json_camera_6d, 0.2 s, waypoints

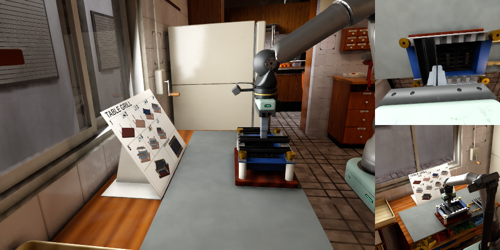R 244 30 784, 5 96 29, 16 -29 94, 2. Base. Camera 410, -5 -96 -29
{"arm": {"position": [0.244, 0.030, 0.784], "rotation": [-0.986, 0.005, 0.169, 0.161, -0.290, 0.943], "gripper": 0.002}, "base": [0.000, 0.000, 0.000]}

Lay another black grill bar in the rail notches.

{"arm": {"position": [0.244, 0.038, 0.786], "rotation": [-0.984, 0.002, 0.177, 0.169, -0.290, 0.942], "gripper": 0.000}, "base": [0.000, 0.000, 0.000]}
